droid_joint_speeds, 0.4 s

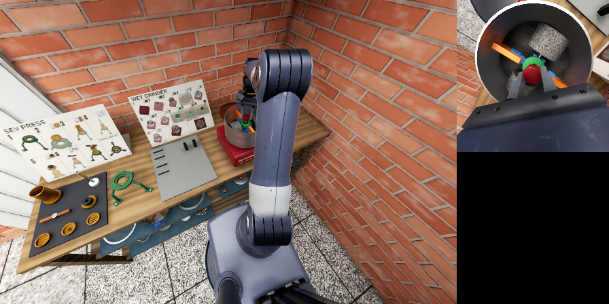R joints 17 40 68 2 78 -164, 540 -135 242, -9 7 -99, 54 84 1, 33. Torso joints 541. Base. Camera 10 130 757, 55 -18 -81, -31 -95 0

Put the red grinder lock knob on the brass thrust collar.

[-0.02, 0.02, -0.03, 0.00, 0.01, 0.02, 1.00, 0.000, 0.000, 0.000, 0.000]
